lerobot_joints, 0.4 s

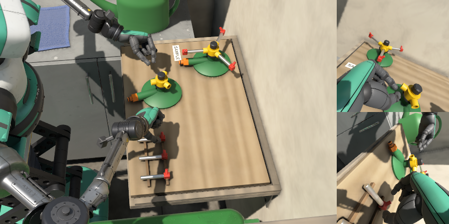R joints 100 50 -109 122 64 -31 -18, 454 -23 65, 52 2 -86, -6 100 0, 23, tips 15 20 124, 15 74 125, 6 43 74, -10 40 66, -22 39 59. L joints 85 101 -105 136 -2 -15 151, 444 237 115, 40 -78 -49, -89 -46 1, 0, tips 15 -35 124, 16 -55 125, 6 -43 75, -10 -40 66, -21 -39 59. Torso joints 260. Base. Camera 436 -788 1191, 4 60 -80, 100 -6 1
{"right_j1.pos": 100.3, "right_j2.pos": 49.6, "right_j3.pos": -108.7, "right_j4.pos": 122.3, "right_j5.pos": 63.7, "right_j6.pos": -31.4, "right_j7.pos": -17.8, "right_grip.pos": 24, "right_thumb_x.pos": 15.3, "right_thumb_y.pos": 20.0, "right_thumb_z.pos": 124.1, "right_index_x.pos": 15.0, "right_index_y.pos": 73.7, "right_index_z.pos": 124.9, "right_middle_x.pos": 6.1, "right_middle_y.pos": 43.2, "right_middle_z.pos": 73.8, "right_ring_x.pos": -9.7, "right_ring_y.pos": 40.0, "right_ring_z.pos": 65.7, "right_little_x.pos": -21.5, "right_little_y.pos": 39.1, "right_little_z.pos": 59.5, "left_j1.pos": 84.6, "left_j2.pos": 100.9, "left_j3.pos": -105.2, "left_j4.pos": 136.1, "left_j5.pos": -1.7, "left_j6.pos": -15.5, "left_j7.pos": 151.2, "left_grip.pos": 0, "left_thumb_x.pos": 15.5, "left_thumb_y.pos": -35.1, "left_thumb_z.pos": 124.4, "left_index_x.pos": 16.3, "left_index_y.pos": -54.7, "left_index_z.pos": 125.3, "left_middle_x.pos": 6.2, "left_middle_y.pos": -43.3, "left_middle_z.pos": 74.5, "left_ring_x.pos": -9.8, "left_ring_y.pos": -40.3, "left_ring_z.pos": 66.2, "left_little_x.pos": -21.2, "left_little_y.pos": -39.2, "left_little_z.pos": 59.4, "t1.pos": 260.4, "forward.pos": 0.0, "left.pos": 0.0, "turn_left.pos": 0.0}

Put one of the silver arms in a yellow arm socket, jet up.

{"right_j1.pos": 97.4, "right_j2.pos": 48.9, "right_j3.pos": -110.2, "right_j4.pos": 119.9, "right_j5.pos": 59.6, "right_j6.pos": -28.5, "right_j7.pos": -16.4, "right_grip.pos": 17, "right_thumb_x.pos": 15.3, "right_thumb_y.pos": 24.9, "right_thumb_z.pos": 124.1, "right_index_x.pos": 15.0, "right_index_y.pos": 68.5, "right_index_z.pos": 124.9, "right_middle_x.pos": 6.1, "right_middle_y.pos": 43.2, "right_middle_z.pos": 74.0, "right_ring_x.pos": -9.8, "right_ring_y.pos": 40.0, "right_ring_z.pos": 65.8, "right_little_x.pos": -21.5, "right_little_y.pos": 38.6, "right_little_z.pos": 58.9, "left_j1.pos": 85.1, "left_j2.pos": 100.5, "left_j3.pos": -106.2, "left_j4.pos": 135.7, "left_j5.pos": -3.0, "left_j6.pos": -15.5, "left_j7.pos": 152.3, "left_grip.pos": 0, "left_thumb_x.pos": 15.4, "left_thumb_y.pos": -37.9, "left_thumb_z.pos": 124.8, "left_index_x.pos": 16.2, "left_index_y.pos": -55.4, "left_index_z.pos": 125.9, "left_middle_x.pos": 6.1, "left_middle_y.pos": -43.6, "left_middle_z.pos": 74.7, "left_ring_x.pos": -9.8, "left_ring_y.pos": -40.7, "left_ring_z.pos": 65.9, "left_little_x.pos": -21.0, "left_little_y.pos": -39.1, "left_little_z.pos": 59.3, "t1.pos": 263.2, "forward.pos": 0.1, "left.pos": 0.0, "turn_left.pos": 0.0}
